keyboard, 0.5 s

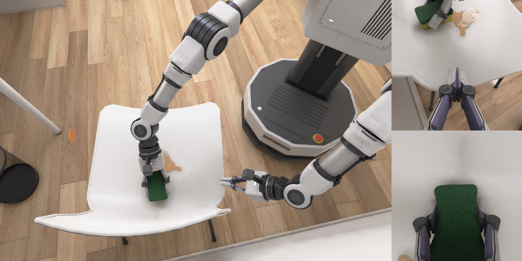R -125 767 164, 13 68 -72, -99 0 -17, 50. L 92 709 178, -76 59 25, 31 -1 95, 0. Camera 1247, 0 89 45, 100 0 0

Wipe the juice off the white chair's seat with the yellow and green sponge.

R> f1 x19 L> a26 f49 s4 k1 l2
